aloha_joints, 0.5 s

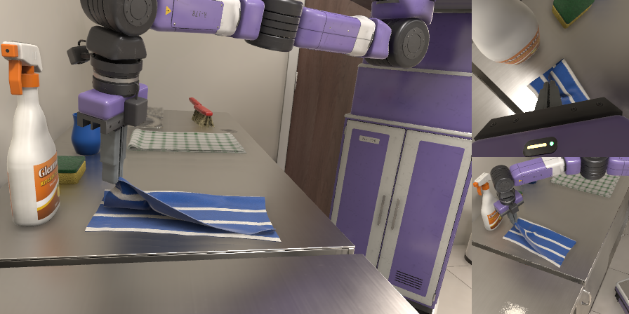R joints 31 93 -101 30 -90 92 -110, 974 -257 975, -8 -19 -98, -94 -30 14, 2. Torso joints 410. Camera 1330 208 1182, -81 -52 -28, -56 83 8
[0.537, 1.620, -1.759, 0.525, -1.576, 1.599, -1.913, 0.02, 0.410]

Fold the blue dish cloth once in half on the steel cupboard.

[0.435, 1.574, -1.787, 0.361, -1.616, 1.522, -1.954, 0.03, 0.410]
